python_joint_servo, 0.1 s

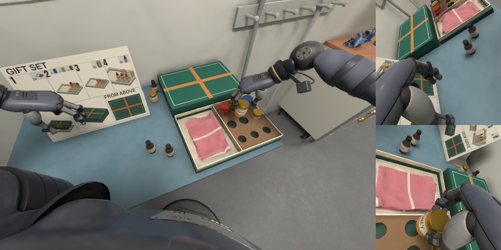R joints 93 40 -94 89 122 -64 -55, 530 -99 161, 0 1 -100, -10 100 1, 34, tips 15 21 124, 23 70 125, 6 70 125, -10 43 55, -22 42 51. L joints 93 125 -82 125 121 -73 -46, 268 439 205, 0 0 -100, -70 71 0, 65, tips 15 -7 125, 24 -87 126, 6 -87 125, -10 -40 66, -21 -39 59. Torso joints 735. Base. Head 14 55. Camera 120 17 555, 56 14 -82, 24 -97 0
right.servo_j([1.620, 0.698, -1.644, 1.546, 2.132, -1.110, -0.956])
right.gripper.move(0.034)
right.move_thumb(0.015, 0.021, 0.124)
right.move_index(0.023, 0.070, 0.125)
right.move_middle(0.006, 0.070, 0.125)
right.move_ring(-0.010, 0.043, 0.055)
right.move_little(-0.022, 0.042, 0.051)
left.servo_j([1.622, 2.173, -1.439, 2.184, 2.104, -1.269, -0.809])
left.gripper.move(0.065)
left.move_thumb(0.015, -0.007, 0.125)
left.move_index(0.024, -0.087, 0.126)
left.move_middle(0.006, -0.087, 0.125)
left.move_ring(-0.010, -0.040, 0.066)
left.move_little(-0.021, -0.039, 0.059)
torso.move(0.735)
base.move(0.000, 0.000, 0.000)
head.move(0.246, 0.960)

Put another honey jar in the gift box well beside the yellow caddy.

right.servo_j([1.588, 0.696, -1.634, 1.415, 2.156, -1.168, -1.080])
right.gripper.move(0.020)
right.move_thumb(0.017, 0.042, 0.119)
right.move_index(0.022, 0.059, 0.123)
right.move_middle(0.005, 0.060, 0.122)
right.move_little(-0.022, 0.042, 0.050)
left.servo_j([1.623, 2.172, -1.430, 2.182, 2.108, -1.277, -0.805])
left.gripper.move(0.066)
left.move_ring(-0.010, -0.041, 0.066)
torso.move(0.732)
base.move(0.000, 0.000, 0.001)
